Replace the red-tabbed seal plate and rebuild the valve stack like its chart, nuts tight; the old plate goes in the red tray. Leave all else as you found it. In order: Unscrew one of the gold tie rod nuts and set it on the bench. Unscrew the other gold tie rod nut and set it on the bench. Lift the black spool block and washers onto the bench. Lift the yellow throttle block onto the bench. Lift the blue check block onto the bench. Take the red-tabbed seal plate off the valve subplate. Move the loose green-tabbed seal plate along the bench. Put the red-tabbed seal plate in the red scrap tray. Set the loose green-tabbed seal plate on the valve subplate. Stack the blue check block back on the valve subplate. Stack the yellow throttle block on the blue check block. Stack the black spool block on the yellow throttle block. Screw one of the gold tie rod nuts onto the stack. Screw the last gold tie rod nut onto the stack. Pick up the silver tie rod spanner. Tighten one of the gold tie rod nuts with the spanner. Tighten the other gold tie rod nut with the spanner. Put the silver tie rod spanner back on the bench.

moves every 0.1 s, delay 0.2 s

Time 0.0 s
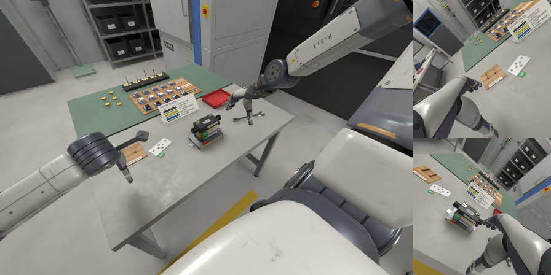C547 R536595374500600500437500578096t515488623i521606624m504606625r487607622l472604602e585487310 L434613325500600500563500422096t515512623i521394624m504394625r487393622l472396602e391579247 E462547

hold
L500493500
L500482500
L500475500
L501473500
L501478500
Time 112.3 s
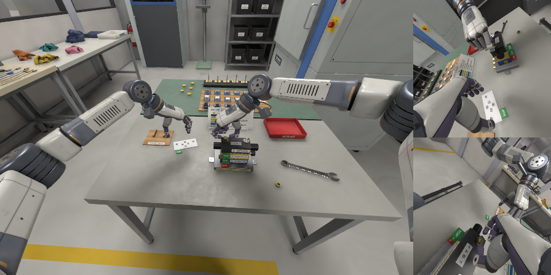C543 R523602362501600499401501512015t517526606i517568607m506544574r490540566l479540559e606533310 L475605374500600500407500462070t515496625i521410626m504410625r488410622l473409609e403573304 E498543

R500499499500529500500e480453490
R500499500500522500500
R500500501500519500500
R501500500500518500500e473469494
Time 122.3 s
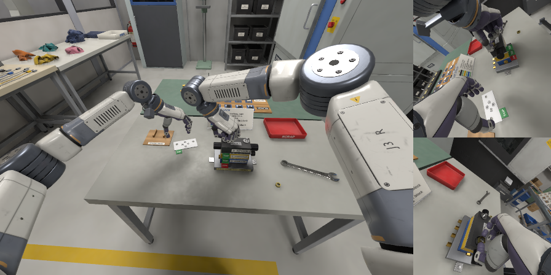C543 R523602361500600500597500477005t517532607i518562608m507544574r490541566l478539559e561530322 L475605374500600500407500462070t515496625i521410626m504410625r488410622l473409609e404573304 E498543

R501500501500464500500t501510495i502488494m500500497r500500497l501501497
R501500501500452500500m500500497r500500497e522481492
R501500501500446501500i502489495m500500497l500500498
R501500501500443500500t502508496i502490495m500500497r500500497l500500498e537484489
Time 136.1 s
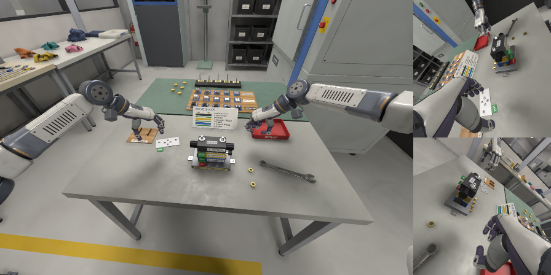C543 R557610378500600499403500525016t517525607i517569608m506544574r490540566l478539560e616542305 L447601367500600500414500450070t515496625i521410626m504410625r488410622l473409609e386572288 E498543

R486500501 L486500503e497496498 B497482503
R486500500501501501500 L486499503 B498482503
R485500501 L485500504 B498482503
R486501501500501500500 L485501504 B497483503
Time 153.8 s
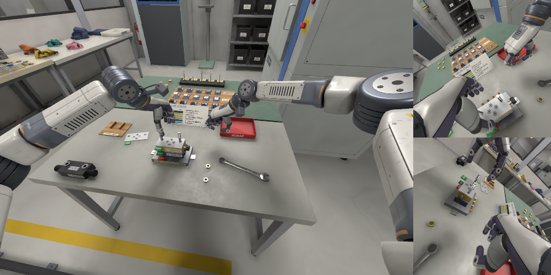C543 R517609382500600500405500531016t517525607i517569608m506544574r490540566l478539560e591538319 L467591367515598489478493403070t515496624i521410625m504411625r488410622l473408608e392566297 E498543

hold
L500501500
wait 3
L499508501
L499516501
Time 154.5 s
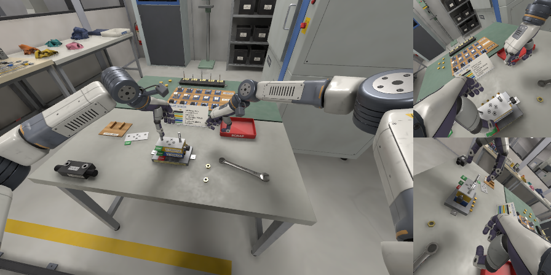C543 R517609382500600500405500531016t517525607i517569608m506544574r490540566l478539560e592538319 L467591367515598489478493403070t515496624i521410625m504411625r488410622l473408608e392566297 E498543

L499523500
L500527500
L500528500
L500526500
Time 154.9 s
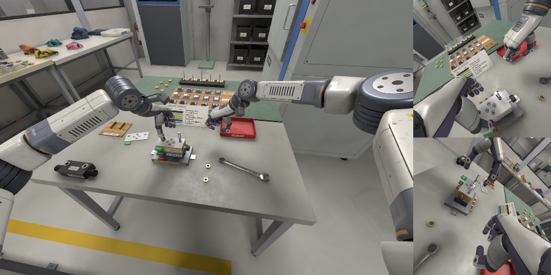C543 R517609382500600500405500531016t517525607i517569608m506544574r490540566l478539560e592538319 L467600367515598489478493403070t515496624i521410625m504411625r488410622l473408608e392571296 E498543

L500520500
L500515500
L500512500
L500511500t500499500i500501500m500501500r500501500l499502501
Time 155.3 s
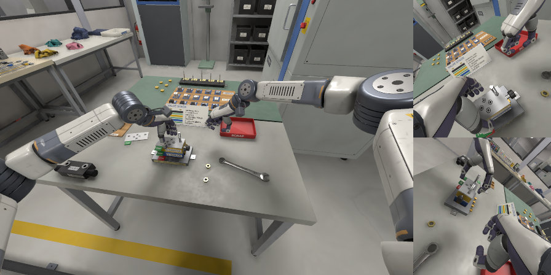C543 R517609382500600500405500531016t517525607i517569608m506544574r490540566l478539560e592538319 L467608367515598489478493403070t515496624i521410625m504411625r488410622l473408608e392574294 E498543

L500511500
L499511500t500498500m501500500r500504500l500504501
L500508500t500490501i500505501m500502500
Lt500497500i500503500m500503500
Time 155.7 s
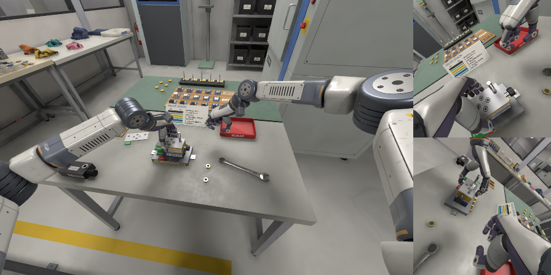C543 R517609382500600500405500531016t517525607i517569608m506544574r490540566l478539560e592538319 L467614367515598489478493403069t515495624i521411625m504411625r488411622l472410609e392577294 E498543

Lt500490500i500506500
Lt500498500m500504500r500504500l500504500
Li500501500m500501500
Lt500489499i500506500m500504500r500506500l500506500
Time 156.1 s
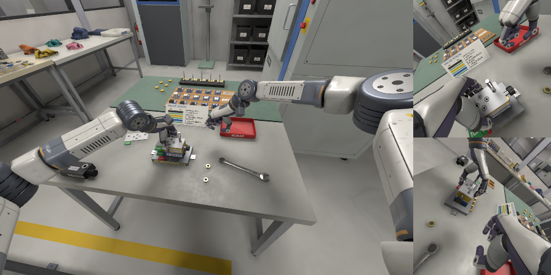C543 R517609382500600500405500531016t517525607i517569608m506544574r490540566l478539560e591538319 L467615367515598489478493403057t515488624i521416625m504414625r488414622l473412609e392577293 E498543

Lt501480497i500510499m500505499
Lt502473495i500515499m500508499r500504500
Lt503461488i499522496m500510498
L500499501t503459487i499523496r500506499
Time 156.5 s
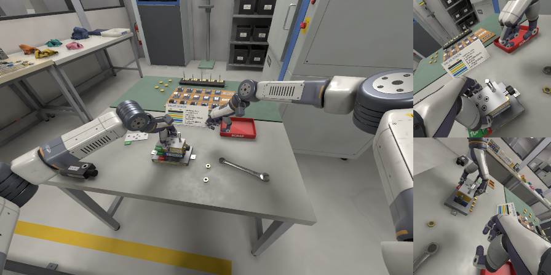C543 R517609382500600500405500531016t517525607i517569608m506544574r490540566l478539560e592538319 L467614367515598489478493403052t515485624i521418625m504418625r488420622l473419609e392577294 E498543

L500498501t504459486i499524495m500510498r500507499
L500497501t504456484i500527494m500513497l499504500
L500495501
L500493501t504457485l500503500
L500491501t503460487i499525495m501512498l500502500
L500489501t503463488i499523496m501510498r500506499
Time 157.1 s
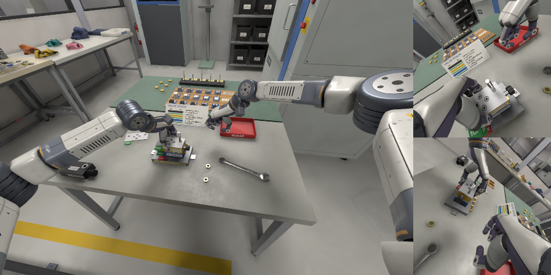C543 R517610382500600500405500531016t517525607i517569608m506544574r490540566l478539560e592538318 L467614367515598489478493403050t515484625i521419625m504419625r487420622l472422609e392577293 E498543

L500485500t502466490i500521496m501509498r500505499
L500480500t502468492i500519497
L500480500t502470492i500518497m500508498r500504500e499489503
L500481500t501471493m500507499e499488503
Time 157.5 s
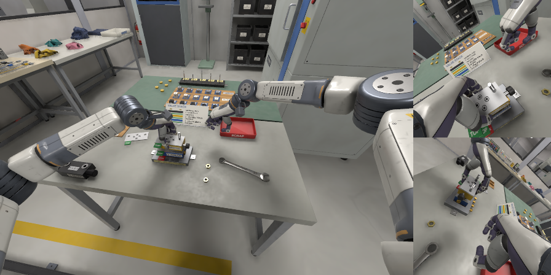C543 R517609382500600500405500531016t517525607i517569608m506544574r490540566l478539560e592538318 L467609367515598489478493403050t516484625i521419625m504419625r487421621l472423609e392575294 E498543

L499482500t501472493i500517498
L500482500t501470492i500518497m500508499
L500482500t501467491i500520497
L500482500t502465490i500521496m500509498r501505499
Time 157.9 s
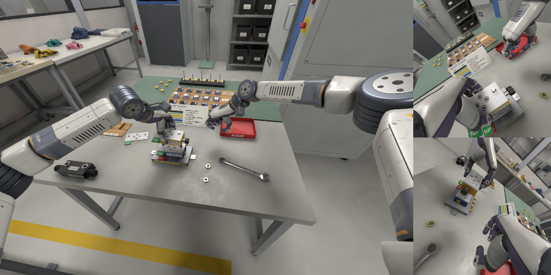C543 R517609382500600500405500531016t517525607i517569608m506544574r490540566l478539560e591538318 L467602367515598489478493403050t516485624i521419625m504419625r487421622l472423609e392571295 E498543

L500482500t502463489i499522496m501510498
L500482500
L500483500t502464489
L500484500i500522496
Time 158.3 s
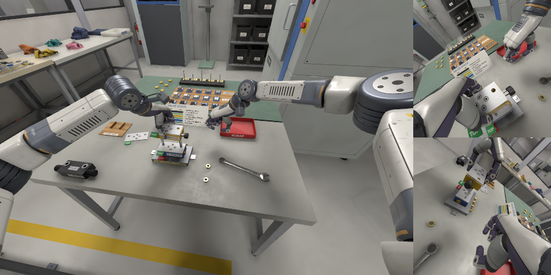C543 R517609382500600500405500531016t517525607i517569608m506544574r490540566l478539560e592538318 L467595367515598489478493403050t516484624i520419625m504419625r488421622l472423609e392568296 E498543

L500489500
hold
hold
hold
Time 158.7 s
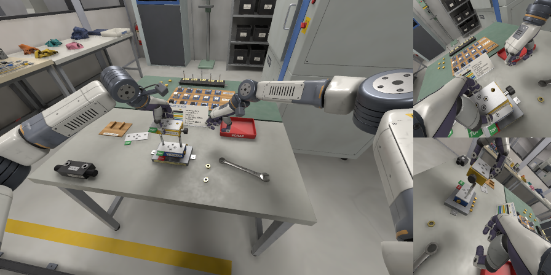C543 R517609382500600500405500531016t517525607i517569608m506544574r490540566l478539560e592538318 L467591367515598489478493403050t516484624i521419625m504419625r488421622l472423609e392567297 E498543

L489497500t501465490i500521496
L477495501
L464495503
L458496503
L452497503500499499500t501466491m500509498l501501500
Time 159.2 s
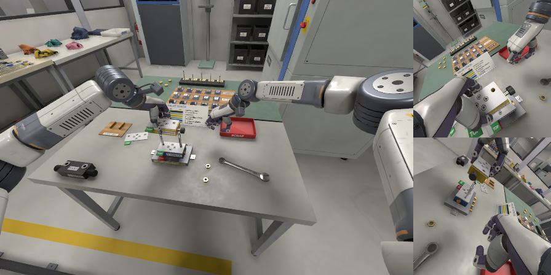C543 R517610382500600500405500531016t517525607i517569608m506544574r490540566l478539560e591538318 L460590367515598489478493403050t516484624i521419625m504419625r488421622l472423609e388566293 E498543

L449498504e480496477
L447501504e482495478
L448503504
L450508504
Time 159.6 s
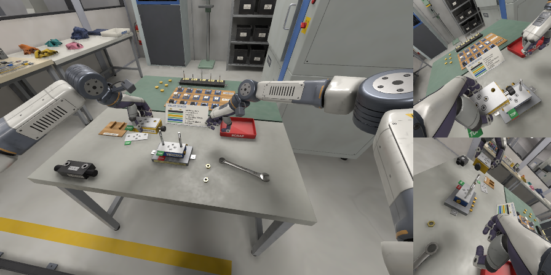C543 R517609382500600500405500531016t517525607i517569608m506544574r490540566l478539560e592538318 L440590369517598489478493403050t516485624i521419625m504419625r488421622l473423609e381565284 E498543

L450511504t501467491i499520497l500501500
L450515503
L451516503
L452518503
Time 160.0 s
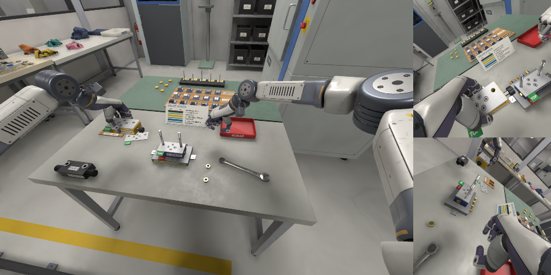C543 R517610382500600500405500531016t517525607i517569608m506544574r490540566l478539560e592538318 L418594370517598489478493403050t516485624i521419625m504419625r488421622l473423609e376566277 E498543

L452518504t501466490
L451518504
L453519504e500502499
L459522503e501502501
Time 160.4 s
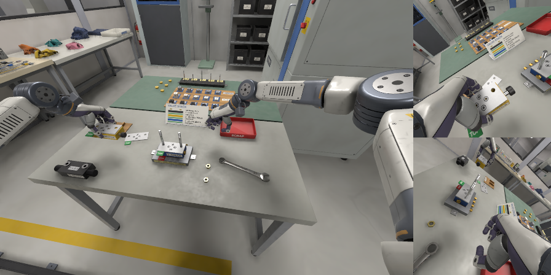C543 R517610382500600500405500531016t517525607i517569608m506544574r490540566l478539560e592538318 L398603372517598489478493403050t516485624i521419625m504419625r488421622l473423609e375568274 E498543

L467526503
L477530502
L485531501
L494527500
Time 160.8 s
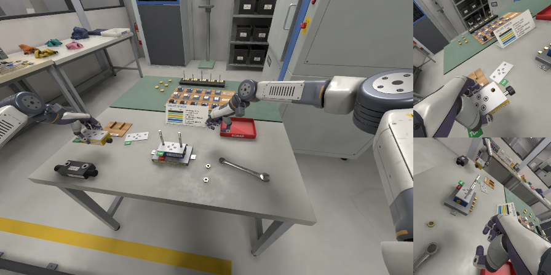C543 R517610382500600500405500531016t517525607i517569608m506544574r490540566l478539560e592538318 L381614373517598489478493403050t516484624i520419625m504419625r488421622l473423609e376571275 E498543

L498521500
L500512499
L501506500
L501503500
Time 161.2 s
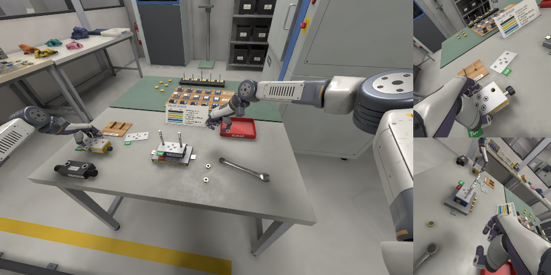C543 R517610382500600500405500531016t517525607i517569608m506544574r490540566l478539560e592538318 L378625373517598489478493403050t516484624i520419625m504419625r488421622l473423609e377575275 E498543

L501504500t500474494i500516498m500507499r500503500l500501500
L500502499t500491499i500505500m500502500r500501500
L500500499t500501500i500499500m500499500r500499500l500499500
L500499500t500503500i500497500m500497500r500497500l500497500
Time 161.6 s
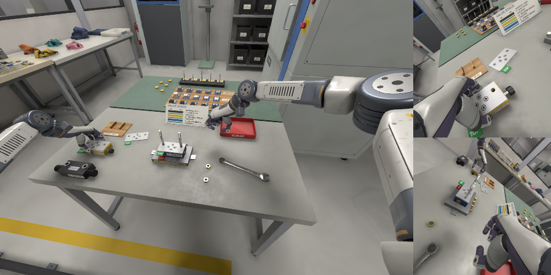C543 R517610382500600500405500531016t517525607i517569608m506544574r490540566l478539560e592538318 L379628373516598489479493403050t516485624i521419626m504419625r488421622l473423609e377576275 E498543

Lt500504500i500496500m500496500r500495500l500495500
Lr500497500
Lt500508500i500494500m500495500r500495500l500492500
Lt500506500i500499500m500498500l501495500
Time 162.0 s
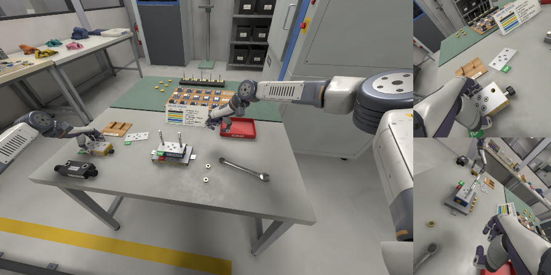C543 R517610382500600500405500531016t517525607i517569608m506544574r490540566l478539560e591538319 L378628374517598490479493403057t515488625i521416626m504417625r488418622l473420609e377576276 E498543

Lt500503500
Ll500498500
hold
hold
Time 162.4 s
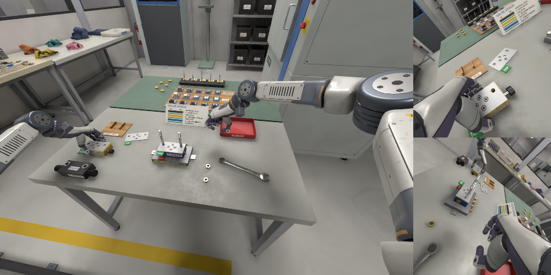C543 R517610382500600500405500531016t517525607i517569608m506544574r490540566l478539560e591538319 L378628374516598490479493403066t515494625i521413626m504413625r488413622l473413609e377576276 E498543

Lt500502500i500497500m500497500r500497500l500497499
L500498500
L500493500
L500488499
L500480499
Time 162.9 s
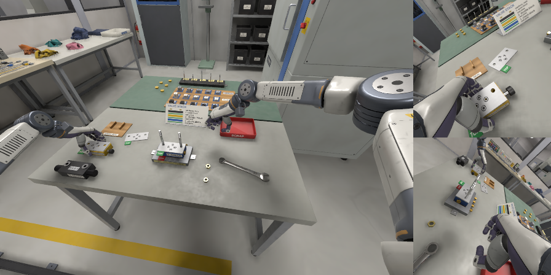C543 R517610382500600500405500531016t517525607i517569608m506544574r490540566l478539560e592538319 L379627374516598490479493403069t515495625i521411626m504411625r488410622l473409608e377575275 E498543

L502473500
L508467500
L515465499e495485498
L526466498
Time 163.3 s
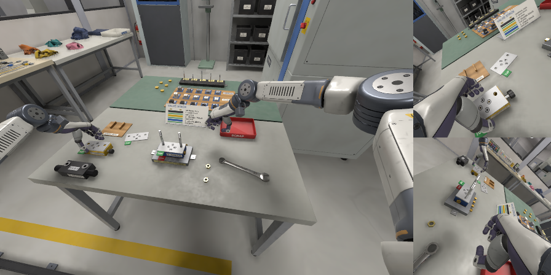C543 R517610382500600500405500531016t517525607i517569608m506544574r490540566l478539560e592538319 L379620373516598490478493403070t515496625i521411626m504410625r488410622l473408608e376573275 E498543

L535469498
L542473498
L546477498
L549478498
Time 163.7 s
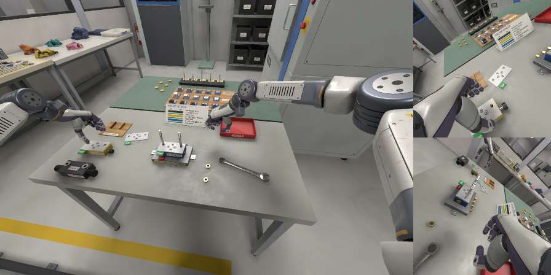C543 R517610382500600500405500531016t517525607i517569608m506544574r490540566l478539560e592538319 L389605373516598490479493403070t515496625i521411626m504410625r488410622l473408608e375568274 E498543

L550479497
L551482497500501502500
L552486496500501505500e508495514
L553490495501501508500e511492519
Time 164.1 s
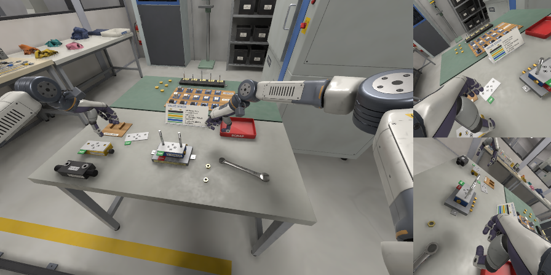C543 R517610382500600500405500531016t517525607i517569608m506544574r490540566l478539560e591538319 L412595372516598490479493403070t515496625i521411626m504410625r488410622l473408608e376566278 E498543

L554494495501501510500
L555498494501501511500
L555500494502501512500
L555500494502502513500
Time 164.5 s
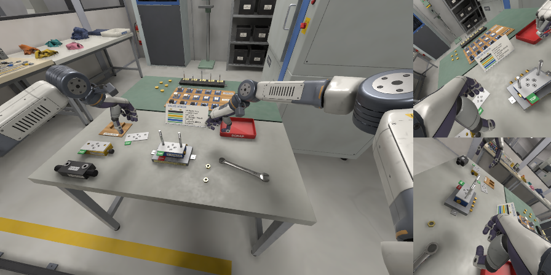C543 R517610382500600500405500531016t517525607i517569608m506544574r490540566l478539560e591538319 L434591370503600491478492403070t515496625i521411626m504410625r488410622l473408608e382564287 E498543

L554500494501502513500
L548500494501501511500
L541500495501501509500e530492525
L529500496501501507500
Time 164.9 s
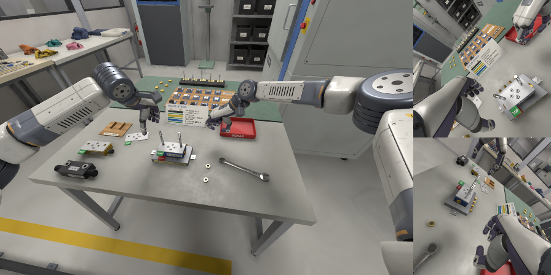C543 R517610382500600500405500531016t517525607i517569608m506544574r490540566l478539560e591538319 L456591368485599493478490403070t515496625i521411626m504410625r488410622l473408608e395562300 E498543

L518500498501500504500
L508501499500500502500
hold
hold
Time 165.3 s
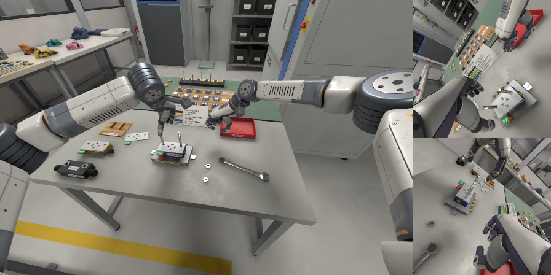C543 R517609382500600500405500531016t517525607i517569608m506544574r490540566l478539560e591538319 L467591366476597494479489403070t515496625i521411626m504410625r488410622l473408608e402560306 E498543

L500508500
L500517500
L500524500
L500527500
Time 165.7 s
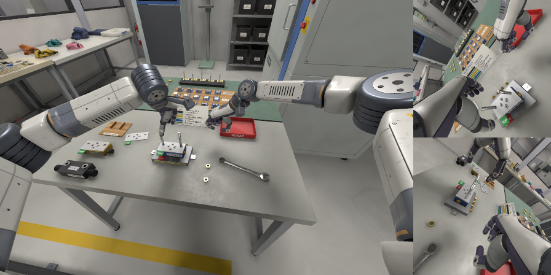C543 R517609382500600500405500531016t517525607i517569608m506544574r490540566l478539560e591538319 L467593366475597494478489403070t515496625i521411626m504410625r488410622l473408608e402562306 E498543

L500528500
L500529500
L500529500
L500527500e497509496
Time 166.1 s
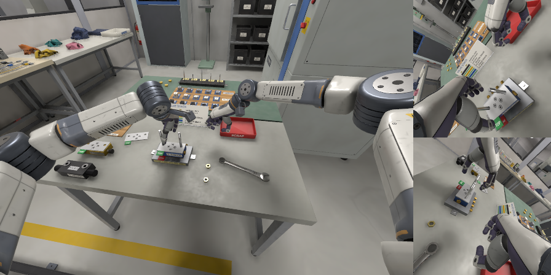C543 R517609382500600500405500531016t517525607i517569608m506544574r490540566l478539560e592538319 L467605366475597494478489403070t515496625i521411626m504410625r488410622l473408608e402568304 E498543

L500522500
L500515501
L500512500
L500511500i500499500r500501500l500501501
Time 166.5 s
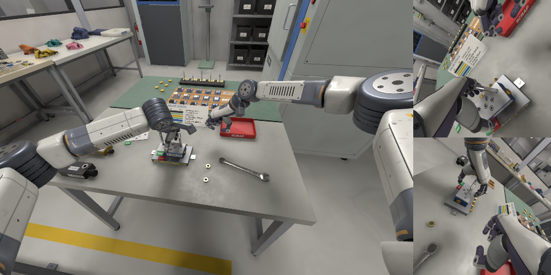C543 R517610382500600500405500531016t517525607i517569608m506544574r490540566l478539560e592538319 L467615367475597494478489403070t515496625i521411626m504410625r488410622l473408608e402572303 E498543

L500511500t500494500i500502500m500502500
L501511500t500496500i500503500m500504500r500504500l500504501
L500508499
L501506499500501500500t500496500m500502500
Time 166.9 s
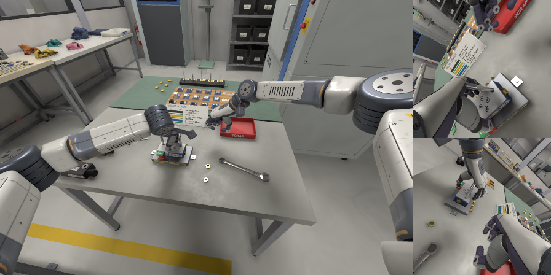C543 R517610382500600500405500531016t517525607i517569608m506544574r490540566l478539560e592538319 L467620367476597494478489403067t515493625i521411626m504411625r488411622l473410609e402574303 E498543

Lt500485499i500507500m500504500
Lt500497500i500501500m500502500
Lt499505500m501500500l499495499
Lt500499500i500501500m500501500r500507500l499503499
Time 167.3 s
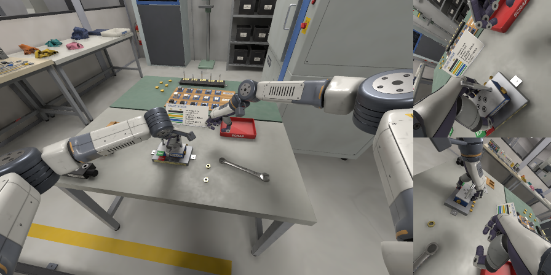C543 R517610382500600500405500531016t517525607i517569608m506544574r490540566l478539560e592538319 L467621367477597494478489403055t515486625i521416626m504416625r488414622l474416610e401574302 E498543

Lt500490499i500505500m500502500r500504500l499501499
Lt501479497i500511499m500506499
Lt502471493i500515498m500508498r500502500l500501499
Lt503460488i500522497m500510498
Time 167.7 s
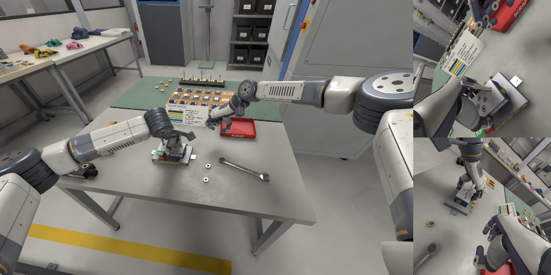C543 R517610382500600500405500531016t517525607i517569608m506544574r490540566l478539560e592538319 L467621367477597494478489403053t515486624i521417626m504417626r488419622l473417610e401574302 E498543

Lt503461488i500521497
L502499500t503459486i500523496m500510498r500506499
L502498500i499524496m500511498
L502496500t503459486r500506499
L502495500
L502492500t503460486i500523496
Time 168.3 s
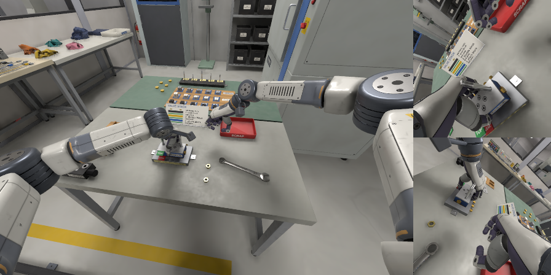C543 R517610382500600500405500531016t517525607i517569608m506544574r490540566l478539560e592538319 L467621366477597494478489403050t516483624i521417625m504418625r487420622l473419609e401574302 E498543

L502489500t503462487i500522496m501510498
L502484500t502464488
L502480500t502465489i500521497m501509498
L502478501
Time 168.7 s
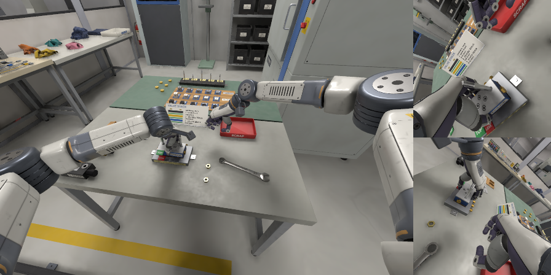C543 R517610382500600499405500531016t517525607i517569608m506544574r490540566l478539560e592538318 L467619366477597494478488403050t516483624i520417625m504418625r487420621l473419609e401573302 E498543

L501478501t501466490i500520497
L501477500
L501477500
L501478500
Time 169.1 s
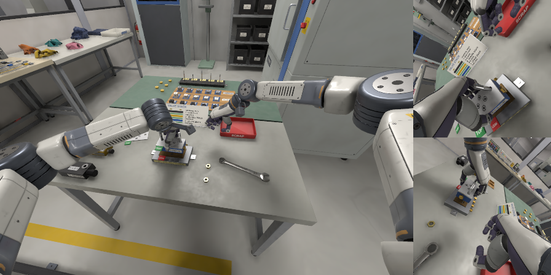C543 R517610382500600500405500531016t517525607i517569608m506544574r490540566l478539560e592538318 L467612366476597494478489403050t516483624i521417625m504418625r487420621l473419609e401570303 E498543

L501479500
L501479500
L501478500e503487504
L501478500e501485503
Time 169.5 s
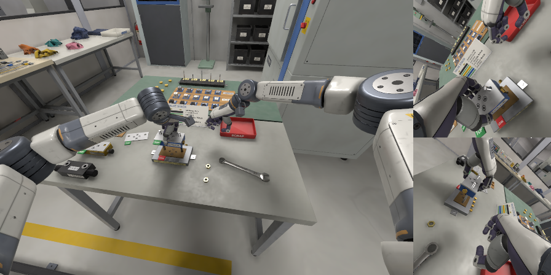C543 R517610382500600500405500531016t517525607i517569608m506544574r490540566l478539560e592538318 L467604366476597494478489403050t516483624i521417625m504418625r487420621l473419609e402567304 E498543

L501479500e502488503
L501479500
L501480500
L500483500
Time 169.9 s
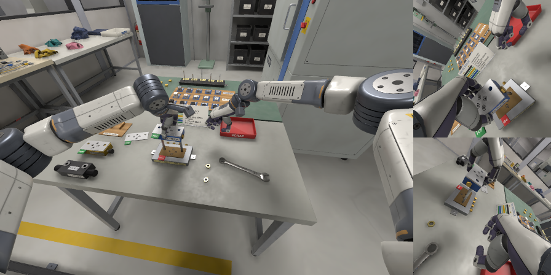C543 R517609382500600500405500531016t517525607i517569608m506544574r490540566l478539560e592538318 L467595366476597494478489403050t516483624i521417625m504418625r487420621l473419609e402562305 E498543

hold
L500495500
hold
hold
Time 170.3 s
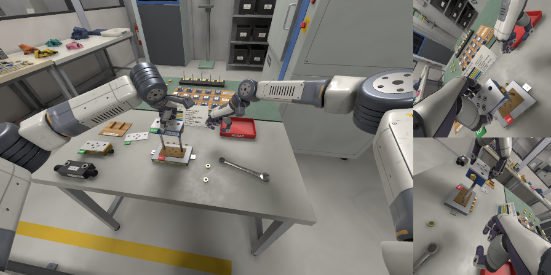C543 R517609382500600500405500531016t517525607i517569608m506544574r490540566l478539560e591538318 L467590366476597495478489403050t516483624i521417625m504418625r487420621l473419609e402560306 E498543

hold
L489497498
L476496497
L464495495500499500500
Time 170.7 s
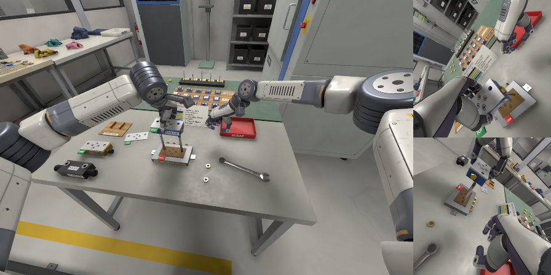C543 R517609382500600500405500531016t517525607i517569608m506544574r490540566l478539560e592538318 L467590366476597495478489403050t516483624i521417625m504418625r487420621l473419609e401560305 E498543

L457496494
L451497494
L449500493e467497468
L451505493499499499500t500466490r501505499
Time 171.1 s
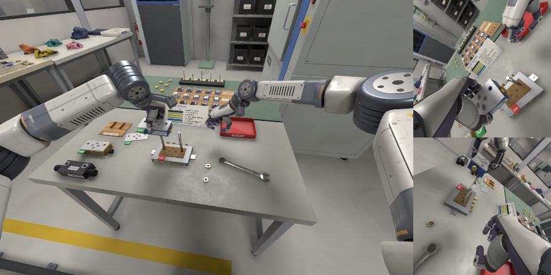C543 R517609382500600500405500531016t517525607i517569608m506544574r490540566l478539560e592538318 L451589364476597494478489403050t516483624i521417625m504418625r487420621l473419609e390560295 E498543

L454511494
L460521495
L466530495
L473539496
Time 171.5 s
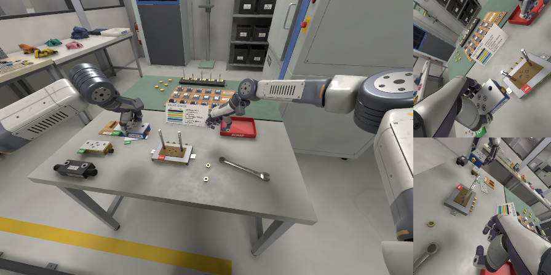C543 R517608382500600500405500531016t517525607i517569608m506544574r490540566l478539560e592537318 L433591362477597493479488403050t516483624i521417625m504418625r488420621l473419609e381560285 E498543

L479544497
L486544498
L491541499e497508491
L497532499
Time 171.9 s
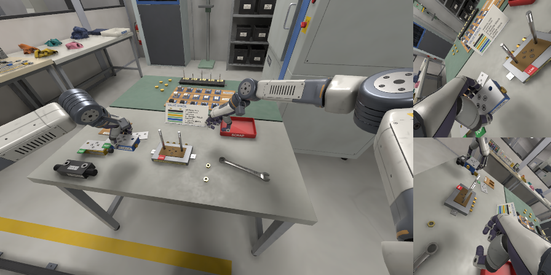C543 R517609382500600500405500531016t517525607i517569608m506544574r490540566l478539560e592537318 L420610360477597493479488403050t515483624i521417625m504418625r488420621l473419609e375567274 E498543

L500524499
L501514500
L500507500
L501503500
